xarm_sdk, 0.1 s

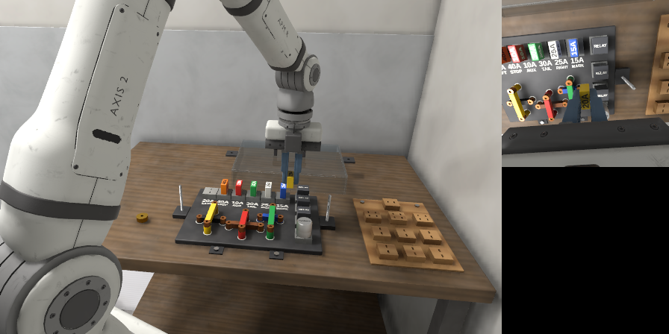R 552 -77 109, 0 0 -100, 36 -93 0, 13. Base. Camera -94 -317 458, 80 42 -43, 47 -88 1
arm.set_servo_cartesian([551.6, -77.2, 108.9, -180.0, 0.0, 20.9])
arm.set_gripper_position(98)
base.move(0.0, 0.0, 0.0)

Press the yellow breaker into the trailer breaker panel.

arm.set_servo_cartesian([549.6, -19.0, 108.7, -179.7, -0.1, 20.9])
arm.set_gripper_position(0)
base.move(-0.3, 0.0, 0.0)
